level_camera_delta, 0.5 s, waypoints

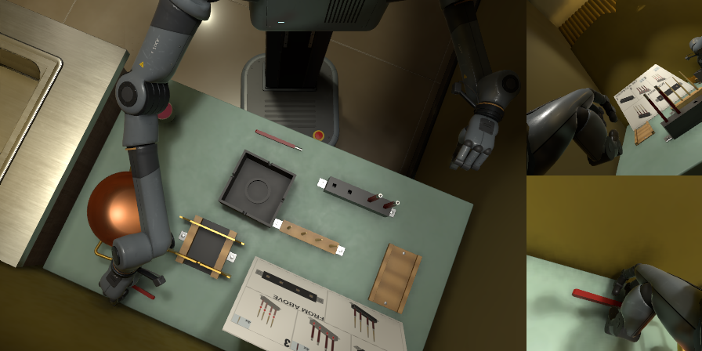R -352 1161 -105, 4 100 -3, -73 1 -68, 10, tips 17 28 107, 26 65 108, 6 44 75, -13 40 67. L 468 1027 188, -32 64 -69, 27 76 59, 4, tips 17 -31 107, 25 -60 109, 6 -44 75, -13 -41 67. Base. Camera 1159, 0 99 16, 100 0 0

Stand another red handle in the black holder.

R500502501501500500492t500504501i500492501m500500500r500500499 L500500499500500500501t500500500i500500500m500500500r500500499 B500500500
